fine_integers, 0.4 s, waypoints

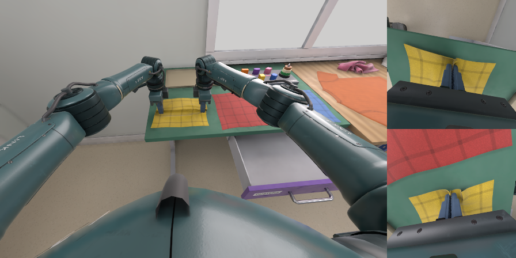R 620 -102 794, 0 1 -100, -100 5 0, 3. L 631 92 793, 0 1 -100, 100 -7 0, 3. Base. Head -6 49. Camera 106 -8 1244, 66 -7 -75, -10 -100 0
62030,-10250,79447,-21555,22756,19,292,63142,9197,79348,-22900,-21439,-84,283,0,0,0,-999,8491

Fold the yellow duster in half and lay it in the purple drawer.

61952,-10511,80487,-21580,22847,65,417,63154,9248,80428,-22901,-21433,-63,42,-11,-19,0,-989,8488
